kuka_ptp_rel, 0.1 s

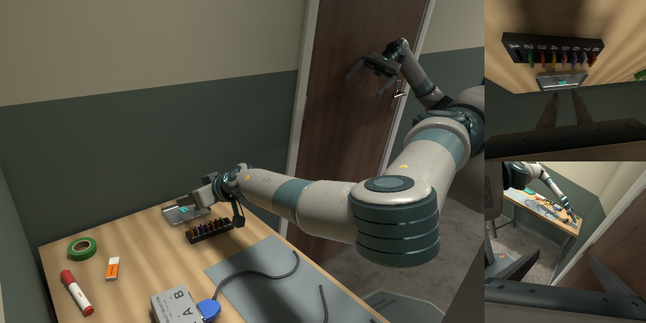R joints 67 30 -34 103 -65 85 -49, 543 -32 1135, -20 86 -48, 89 36 28, 128. L joints 82 119 -102 118 40 -24 52, 410 741 905, 77 29 -57, -34 94 3, 32. Torso joints 633. Camera -292 967 1409, 77 -44 -46, -47 -88 4

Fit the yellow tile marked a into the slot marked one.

R: PTP_REL {A1 0.10, A2 -0.02, A3 0.01, A4 -0.04, A5 0.03, A6 0.03, A7 0.06}
L: PTP_REL {A1 -3.46, A2 0.38, A3 4.69, A4 0.67, A5 7.43, A6 -4.92, A7 -7.44}
L: GRIP(8.1)
SET_torso({t1 -0.8})
